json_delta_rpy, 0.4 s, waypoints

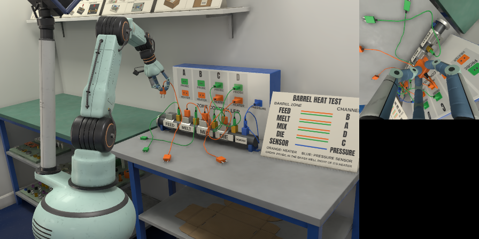R 529 236 1068, 34 -3 -94, 94 5 34, 15, tips 0 -1 143, 20 10 145, -20 10 145. Base. Camera -675 -977 1443, 70 65 -30, 66 -75 -7

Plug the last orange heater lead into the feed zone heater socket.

{"arm": {"position": {"x": 103.3, "y": 70.7, "z": -41.4}, "rotation": {"roll": 4.4, "pitch": -13.0, "yaw": -0.4}, "grip": 0.00, "thumb": {"thumb_x": 0.0, "thumb_y": 12.0, "thumb_z": -7.9}, "index": {"index_x": -34.0, "index_y": -12.9, "index_z": -23.0}, "middle": {"middle_x": 34.0, "middle_y": -13.0, "middle_z": -23.0}}}
